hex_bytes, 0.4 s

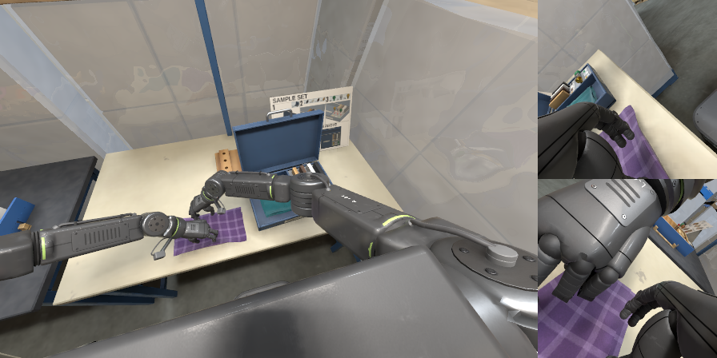R -250 659 287, 0 100 0, -98 0 -21, 42, tips 13 12 104, 20 66 105, 5 66 105, -8 34 55, -18 33 49. L -228 658 191, 1 100 0, -98 0 -21, 43, tips 13 -12 104, 20 -67 105, 5 -67 105, -8 -33 56, -18 -33 50. Base. Head -15 55. Camera 1542, 0 82 57, 100 0 0

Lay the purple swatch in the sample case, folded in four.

75E7FA9B68008008007A78008008008008008008008008008008008008008008007487F99B580080080078D800800800800800800800800800800800800800800800800800800800800
